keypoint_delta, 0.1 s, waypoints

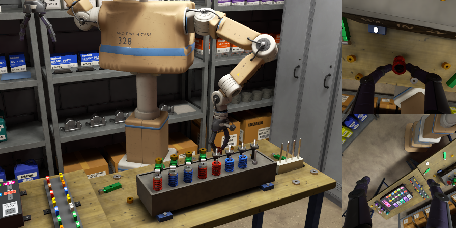R -539 220 1443, 0 100 0, 97 0 -25, 126, tips 0 -74 146, 0 74 147. L 214 692 1401, 0 100 0, -80 0 -59, 27, tips 0 22 145, 0 -21 146. Base. Camera 1582, 0 35 93, 100 0 0

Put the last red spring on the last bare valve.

R500500500 L541423446512501509489501492t500485495i500523491 B500500499
